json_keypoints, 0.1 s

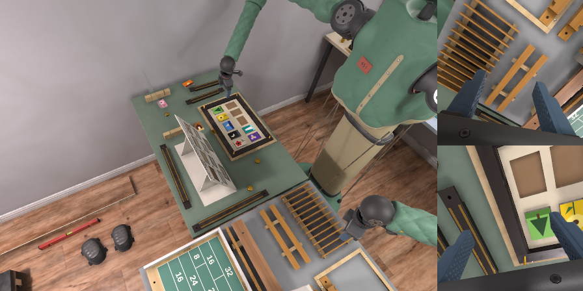R 471 -603 131, 2 -8 -100, 6 99 -8, 92. L 504 409 333, 0 0 -100, 92 39 0, 58. Base. Camera 1039 434 1267, -25 -50 -83, -89 45 1
{"right": {"points": [469.5, -592.9, 250.3, 468.0, -658.5, 135.2, 474.8, -547.0, 126.2]}, "left": {"points": [504.2, 408.7, 453.4, 539.4, 423.9, 333.2, 468.1, 393.3, 333.5]}, "base": [0.0, 0.0, 0.000]}

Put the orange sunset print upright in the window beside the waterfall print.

{"right": {"points": [496.5, -643.8, 242.3, 480.8, -710.0, 128.6, 516.7, -604.4, 117.5]}, "left": {"points": [504.1, 408.4, 453.5, 539.2, 423.6, 333.3, 468.0, 393.1, 333.6]}}
